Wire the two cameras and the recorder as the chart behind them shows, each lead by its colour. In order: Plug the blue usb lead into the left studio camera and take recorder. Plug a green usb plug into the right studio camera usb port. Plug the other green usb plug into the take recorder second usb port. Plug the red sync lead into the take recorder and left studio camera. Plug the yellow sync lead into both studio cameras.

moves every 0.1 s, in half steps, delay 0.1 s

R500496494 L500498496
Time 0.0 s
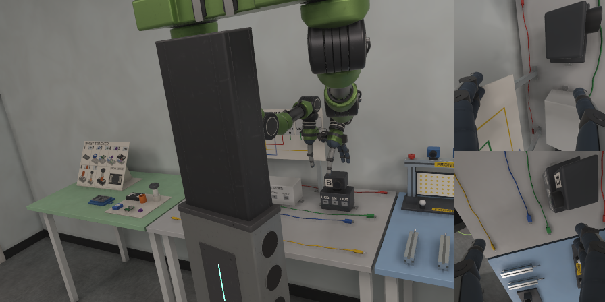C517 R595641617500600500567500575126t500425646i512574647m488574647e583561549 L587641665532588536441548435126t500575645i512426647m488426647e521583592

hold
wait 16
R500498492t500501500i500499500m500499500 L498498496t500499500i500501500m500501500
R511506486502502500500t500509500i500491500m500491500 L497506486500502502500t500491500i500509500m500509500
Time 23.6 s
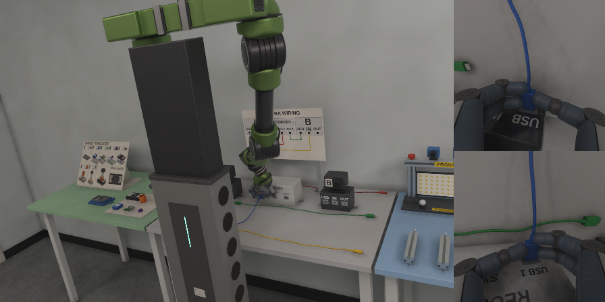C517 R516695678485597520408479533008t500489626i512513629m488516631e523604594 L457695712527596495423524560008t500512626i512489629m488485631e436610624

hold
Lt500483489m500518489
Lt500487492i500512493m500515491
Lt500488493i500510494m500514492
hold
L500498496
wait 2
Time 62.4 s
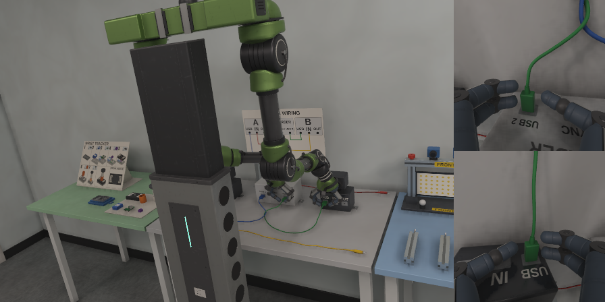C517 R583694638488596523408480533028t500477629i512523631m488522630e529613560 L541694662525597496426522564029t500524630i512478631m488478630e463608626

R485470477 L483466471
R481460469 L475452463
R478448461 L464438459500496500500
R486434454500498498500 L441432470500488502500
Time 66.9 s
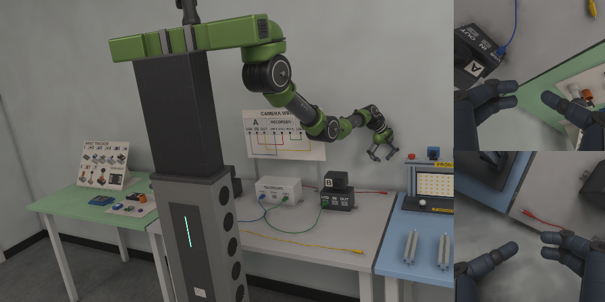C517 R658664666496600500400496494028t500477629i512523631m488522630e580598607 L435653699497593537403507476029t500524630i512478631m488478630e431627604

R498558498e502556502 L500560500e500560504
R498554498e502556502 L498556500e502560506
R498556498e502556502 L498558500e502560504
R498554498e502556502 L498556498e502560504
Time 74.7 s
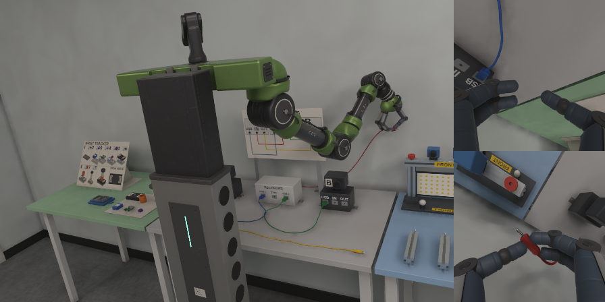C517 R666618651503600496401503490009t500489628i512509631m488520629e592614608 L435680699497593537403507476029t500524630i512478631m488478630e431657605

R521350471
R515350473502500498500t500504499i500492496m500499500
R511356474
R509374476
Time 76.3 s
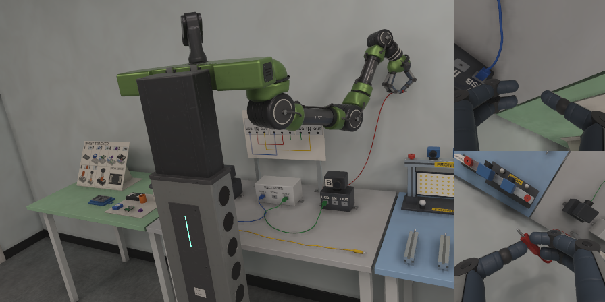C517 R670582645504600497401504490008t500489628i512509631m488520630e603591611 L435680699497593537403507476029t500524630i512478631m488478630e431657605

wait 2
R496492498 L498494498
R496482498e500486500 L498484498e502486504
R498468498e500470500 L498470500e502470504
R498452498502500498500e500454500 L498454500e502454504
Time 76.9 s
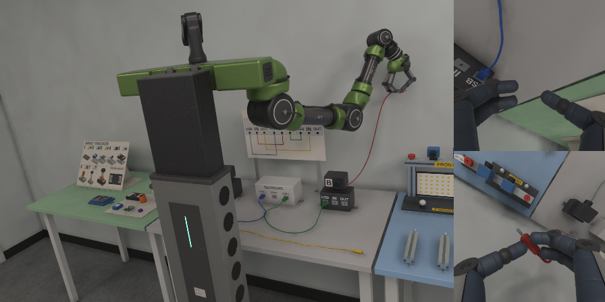C517 R670581644504600497401504490008t500489628i512509631m488520630e603590611 L435678699497593537403507476029t500524630i512478631m488478630e431655605

R498438498e500442502 L496442500e502446506
R496430498e502434502 L496432498e502444508
R496432498e502434502 L498432498e502444508
R496436500e500436502 L498436498e502444506
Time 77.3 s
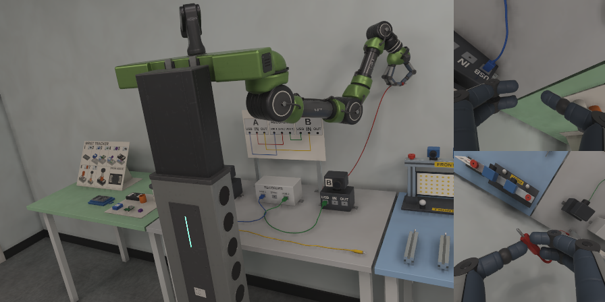C517 R670572644505600498401505490008t500489628i512509631m488520630e603581611 L435669699497593537403507476029t500524630i512478631m488478630e431647606

R498442500e500440502 L498444500e500444504
R498442500e500440502 L498444500e500444504
R498440498e500440502 L498444498e500444504
R496442498e500442502 L498444498e500444504
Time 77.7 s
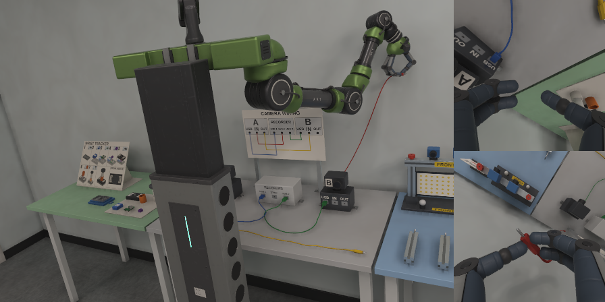C517 R670563645505600498401504490008t500489628i512509631m488520630e603572611 L435660699497593537403507476029t500524630i512478631m488478630e431638606

R496440498e500442502 L498444498e500444504
R496444498e500444500 L498446498e500444502
R498444498e500442500 L498446498e500444502
R498442498e500442500 L498444498e500444504
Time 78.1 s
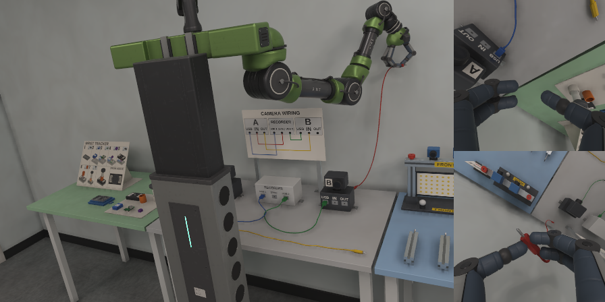C517 R670554645505600498401505490008t500489628i512509631m488520630e603563611 L435651699497593537403507476029t500524630i512478631m488478630e431630606

R498444498e500442500 L498446500e500444504
R496442498e500440502 L498444500e500444504
R496442498e500440502 L498444500e500444504
R496442498e500442502 L498444498e500444504
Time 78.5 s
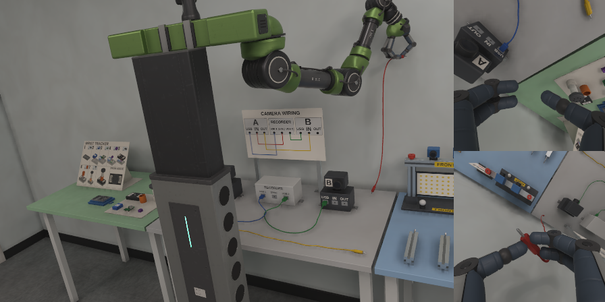C517 R670545645505600498401505490008t500489628i512509631m488520630e603554611 L435643699497593537403507476029t500524630i512478631m488478630e431621606

R496448498e498446500 L498450498e500444500
R496460498e498458500 L498462498e500450498
Le500466500
hold
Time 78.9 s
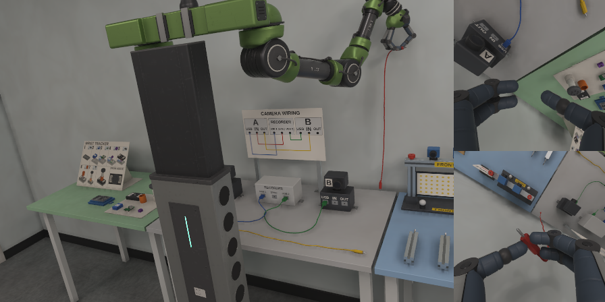C517 R670538645505600498401505490008t500489628i512509631m488520630e603548611 L435636699497593537403507476029t500524630i512478631m488478630e431613605

hold
hold
hold
hold
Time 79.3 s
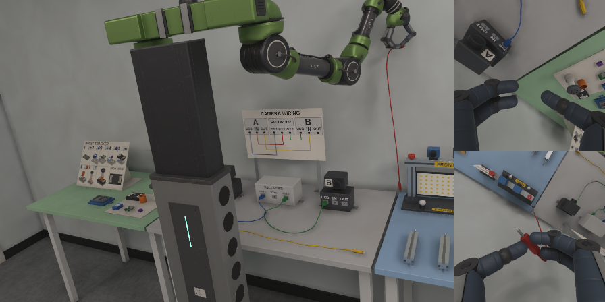C517 R670538645505600498401505490008t500489628i512509631m488520630e603547611 L435635699497593537403507476029t500524630i512478631m488478630e431612605

hold
hold
hold
hold
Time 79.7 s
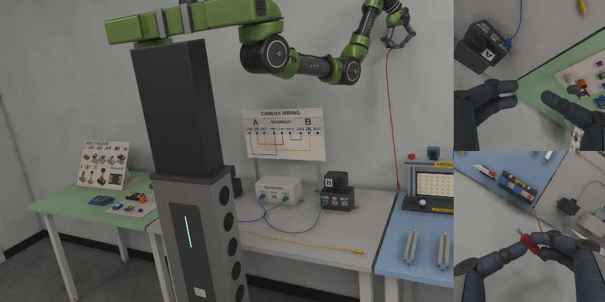C517 R670538645505600498401505490008t500489628i512509631m488520630e603547611 L435635699497593537403507476029t500524630i512478631m488478630e431612605

hold
R485498483500508496500
R473498465500516490500
R454498440499526484500
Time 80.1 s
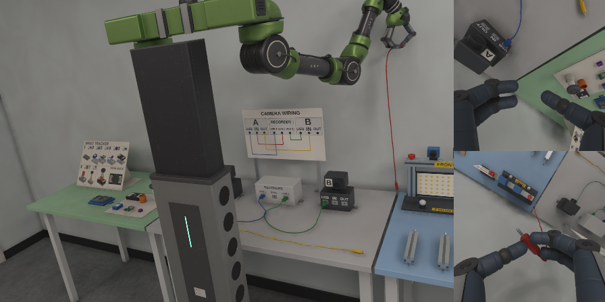C517 R669538644506600498400505492008t500489628i512509631m488520630e602549611 L435635699497593537403507476029t500524630i512478631m488478630e431612605

R441496422497532478500
R433496411497538474500
R428496407497540472500
R426498405497542472500
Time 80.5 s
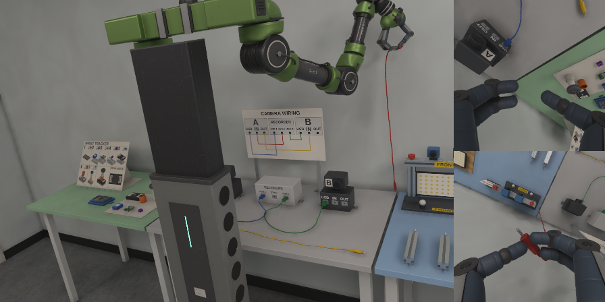C517 R661537632517598495402517509008t500489628i512509631m488520630e597560610 L435635699497593537403507476029t500524630i512478631m488478630e431612605

R424498403497544472500
R424500403497544472500t500505498m500497498
R422500403497544472500
R418500405497544474500
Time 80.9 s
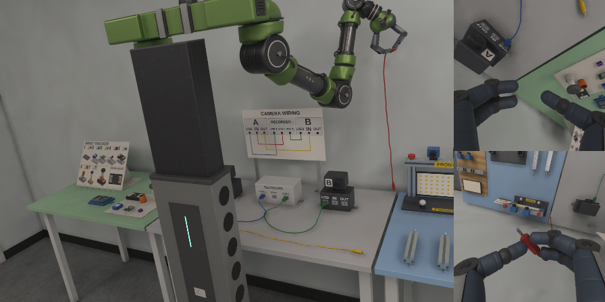C517 R651537618530595489410532530008t500489628i512509631m488520629e591571608 L435635699497593537403507476029t500524630i512478631m488478630e431612605

R414500405497544474500
R410500407497544476500
R408500409497544476500
R407500412497544476500
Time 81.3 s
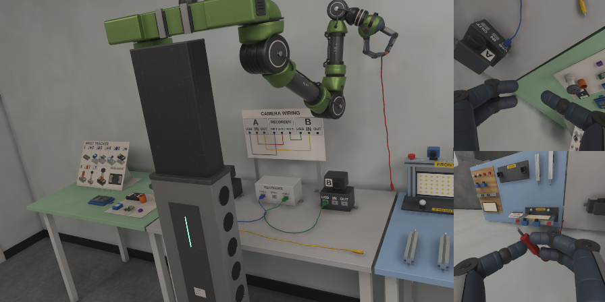C517 R638538603540590480425544549008t500489629i512509631m488520629e584579607 L435635699497593537403507476029t500524630i512478631m488478630e431612605

R407502414497544476500
R409502415499544478500
R411502417499542478500
R423500429499536482500
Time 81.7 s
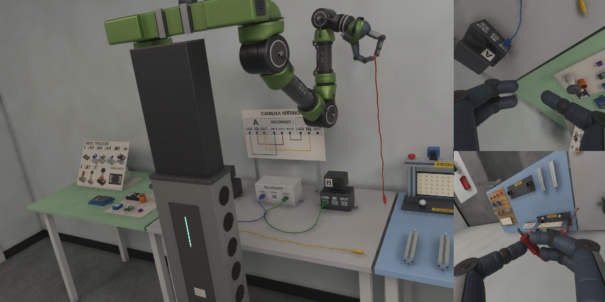C517 R624538590546584470444553564008t500489629i512509631m488520629e576586606 L435635699497593537403507476029t500524630i512478631m488478630e431612605

R438502442497530486500
R458500462m500498499
hold
R490498490500504498500
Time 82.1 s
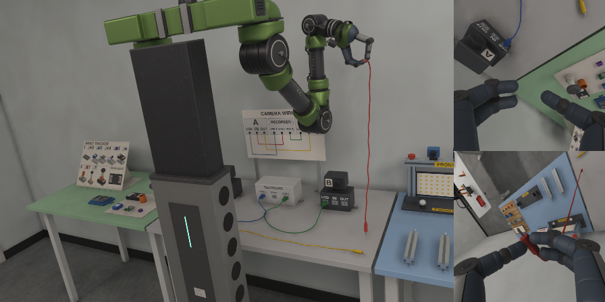C517 R615538581547580463458557571008t500489629i512509631m488520629e573589605 L435635699497593537403507476029t500524630i512478631m488478630e431612605

hold
hold
hold
hold
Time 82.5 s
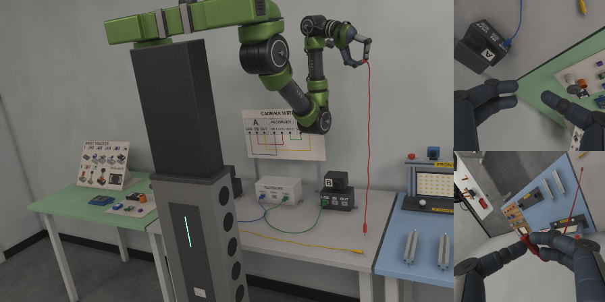C517 R614538581547580462459557571008t500489629i512509631m488520629e572589605 L435635699497593537403507476029t500524630i512478631m488478630e431612605

hold
hold
hold
hold
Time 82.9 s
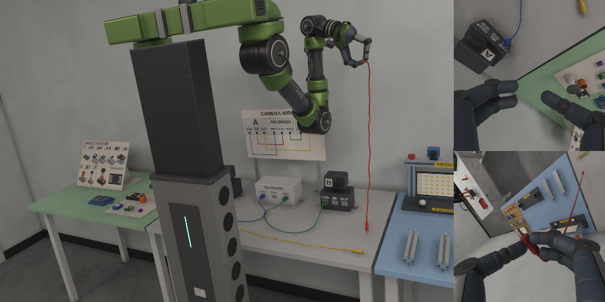C517 R614538581547580462459557571008t500489629i512509631m488520629e572589605 L435635699497593537403507476029t500524630i512478631m488478630e431612605

hold
hold
hold
hold
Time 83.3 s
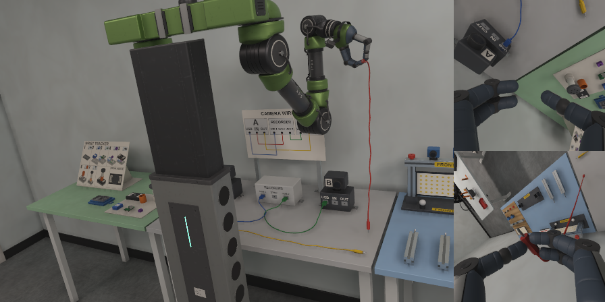C517 R614538581547580462459557571008t500489629i512509631m488520629e572589605 L435635699497593537403507476029t500524630i512478631m488478630e431612605

hold
hold
Rt500506497m500499500
hold
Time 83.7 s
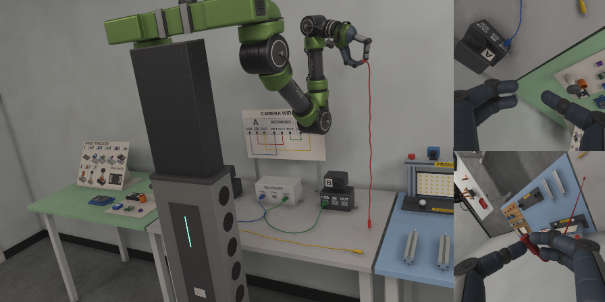C517 R614538581547580462459557571008t500489629i512509631m488520629e572589605 L435635699497593537403507476029t500524630i512478631m488478630e431612605

hold
hold
hold
hold
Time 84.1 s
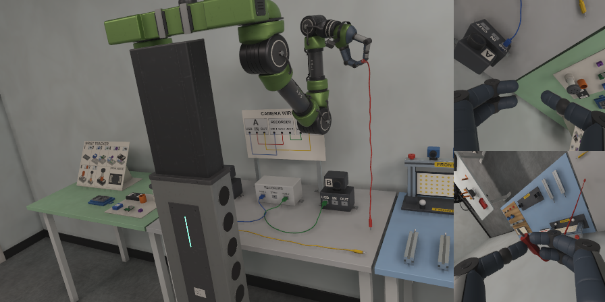C517 R614538581547580462459557571008t500489629i512509631m488520630e572589605 L435635699497593537403507476029t500524630i512478631m488478630e431612605

hold
hold
hold
hold
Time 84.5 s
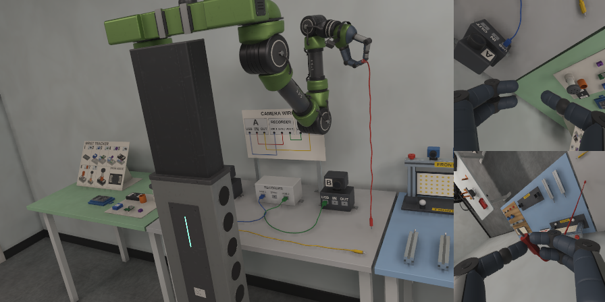C517 R614538581547580462459557571008t500489629i512509631m488520630e572589605 L435635699497593537403507476029t500524630i512478631m488478630e431612605

hold
hold
hold
hold
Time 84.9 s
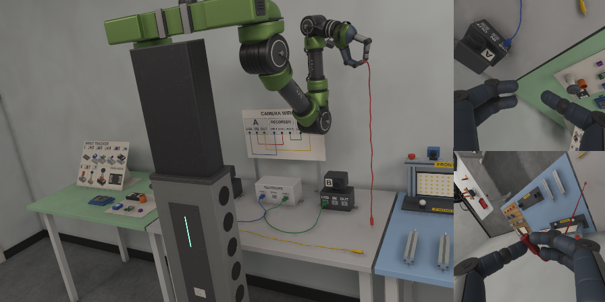C517 R614538581547580462459557571008t500489629i512509631m488520630e572589605 L435635699497593537403507476029t500524630i512478631m488478630e431612605

hold
hold
hold
hold
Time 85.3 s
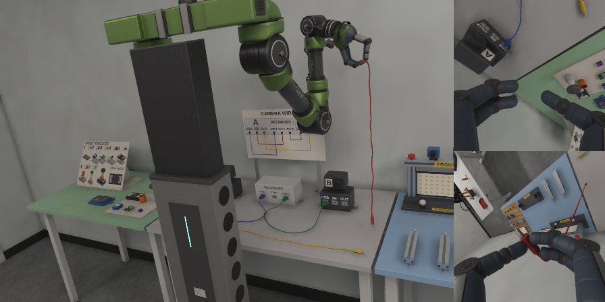C517 R614538581547580462459557571008t500489629i512509631m488520630e572589605 L435635699497593537403507476029t500524630i512478631m488478630e431612605

hold
hold
hold
hold
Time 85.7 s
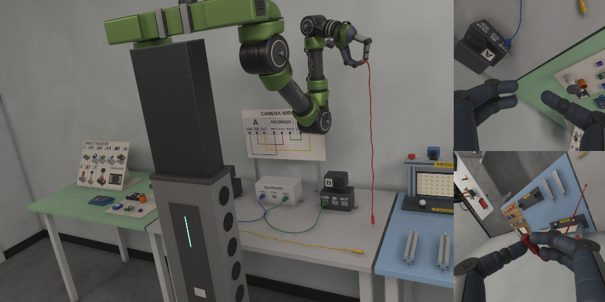C517 R614538581547580462459557571008t500489629i512509631m488520630e572589605 L435635699497593537403507476029t500524630i512478631m488478630e431612605

hold
hold
hold
hold
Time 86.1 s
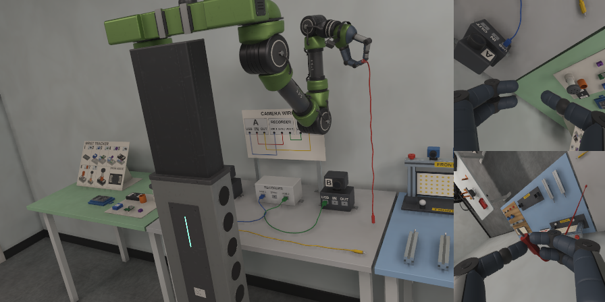C517 R614538581547580462459557571008t500489629i512509631m488520630e572589605 L435635699497593537403507476029t500524630i512478631m488478630e431612605

hold
hold
hold
hold
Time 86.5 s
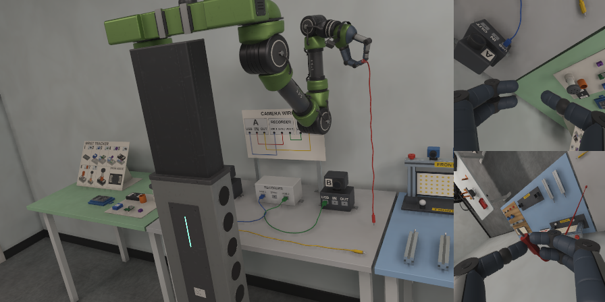C517 R614538581547580462459557571008t500489629i512509631m488520630e572589605 L435635699497593537403507476029t500524630i512478631m488478630e431612605

hold
hold
hold
hold
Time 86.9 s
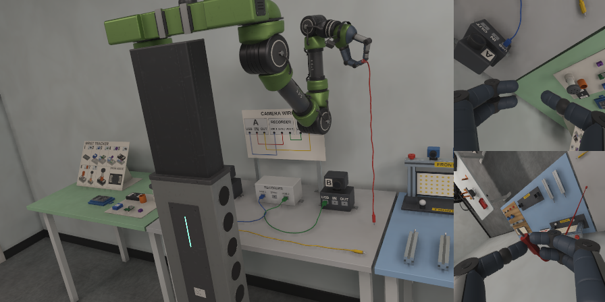C517 R614538581547580462459557571008t500489629i512509631m488520630e572589605 L435635699497593537403507476029t500524630i512478631m488478630e431612605

hold
hold
hold
hold
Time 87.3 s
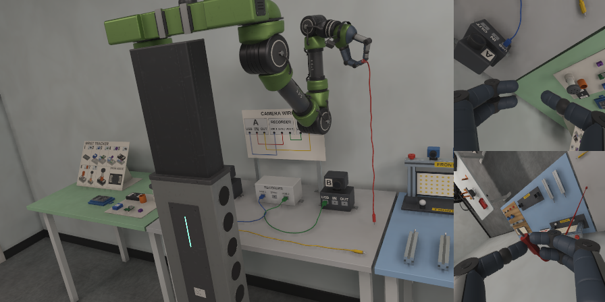C517 R614538581547580462459557571008t500489629i512509631m488520630e572589605 L435635699497593537403507476029t500524630i512478631m488478630e431612605

hold
hold
hold
hold
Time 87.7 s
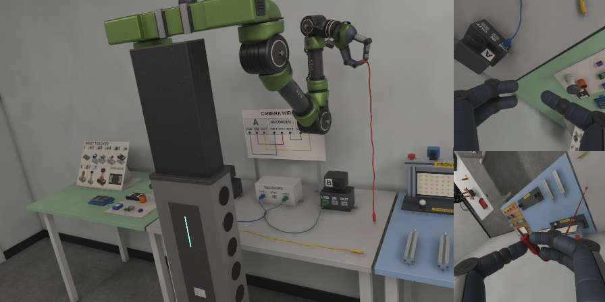C517 R614538581547580462459557571008t500489629i512509631m488520630e572589605 L435635699497593537403507476029t500524630i512478631m488478630e431612605

hold
R498514500
R496528500500500502500
R494542502500498504500
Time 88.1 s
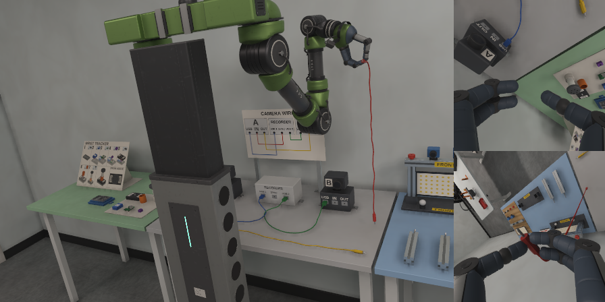C517 R614539581547580462459557571008t500489629i512509631m488520630e571590604 L435635699497593537403507476029t500524630i512478631m488478630e431612605

R492544502
R492542502
R494538502500498502500
R496532502
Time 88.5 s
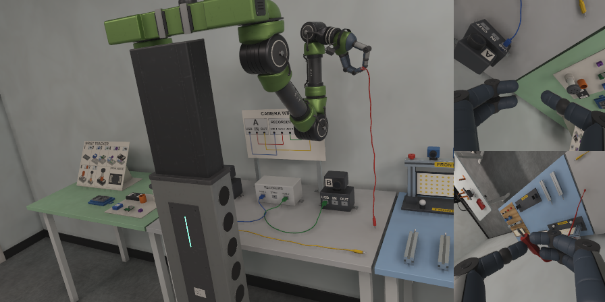C517 R614546582546581463458557571008t500489629i512509631m488520630e567595600 L435635699497593537403507476029t500524630i512478631m488478630e431612605

R496532502500500504500
R494536502
R492548502500498504500
R488572508502496504500
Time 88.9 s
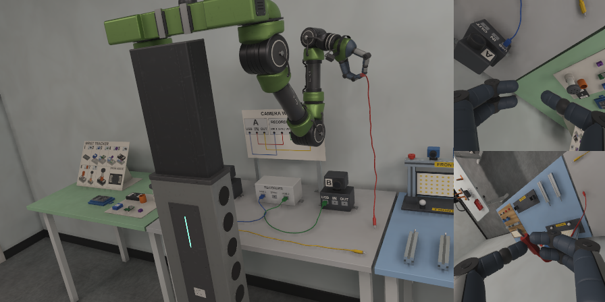C517 R613551583545581463457556571008t500489629i512509631m488520630e563599596 L435635699497593537403507476029t500524630i512478631m488478630e431612605

R481594521502492504500
R464598545506484502500
R447590572510476498500
R432574595514470493500
